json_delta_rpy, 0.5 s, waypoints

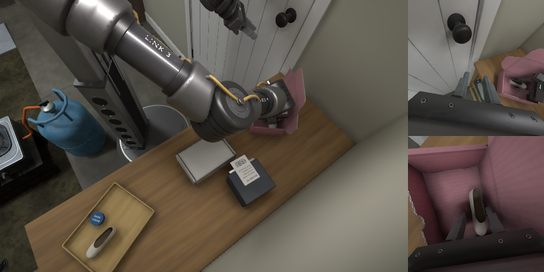R 597 -171 26, 30 22 -93, 95 -6 30, 44. L 496 86 214, 75 4 -66, 6 -100 0, 30. Base. Camera 329 -600 767, 0 42 -91, 100 4 2

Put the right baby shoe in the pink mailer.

{"right": {"position": {"x": -11.4, "y": -0.6, "z": 32.1}, "rotation": {"roll": 0.2, "pitch": 0.4, "yaw": -0.2}}, "left": {"position": {"x": -0.1, "y": -0.1, "z": 0.0}}}
